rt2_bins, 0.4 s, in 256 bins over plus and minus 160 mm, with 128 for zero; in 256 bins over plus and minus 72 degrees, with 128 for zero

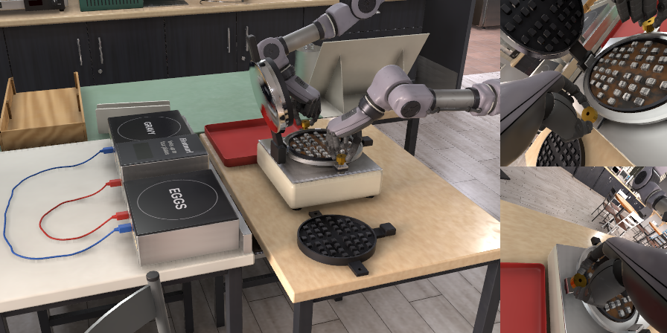R 498 -102 132, 0 0 -100, -83 55 0, 9, tips 14 30 124, 22 63 125, 5 45 63, -12 42 56, -27 39 52. L 490 134 132, 0 0 -100, -91 40 0, 9, tips 12 -29 124, 22 -63 125, 5 -45 62, -12 -43 56, -28 -40 51. Base. Camera 1037 1306 747, -23 -86 -45, -97 26 0

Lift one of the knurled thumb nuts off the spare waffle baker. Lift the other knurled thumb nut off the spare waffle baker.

0 129 128 125 128 127 107 227 126 112 133 129 141 132 128 128 128 128 127 129 128 127 129 128 128 126 128 128 107 226 123 143 132 129 115 132 128 128 128 128 129 129 128 129 129 128 128 128
